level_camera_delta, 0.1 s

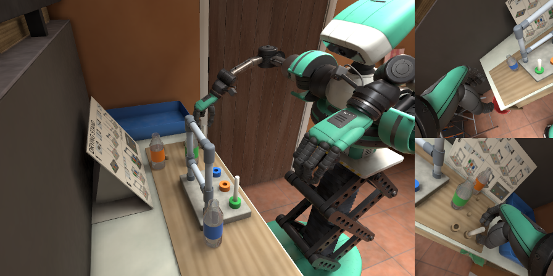R -8 512 977, 1 100 0, -94 1 -34, 29, tips 15 25 125, 24 70 125, 6 68 125, -10 40 66, -22 39 60. L 229 321 424, 0 100 0, 94 0 34, 60, tips 15 -9 124, 21 -84 126, 4 -84 126, -13 -85 122, -27 -87 109. Camera 639, 0 51 86, 100 -1 0

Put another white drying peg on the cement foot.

R500510500500500500492t500505500i500496500m500495500r500500500l500500500 L500500500t500500500i500500500m500500500r500500500l500500500
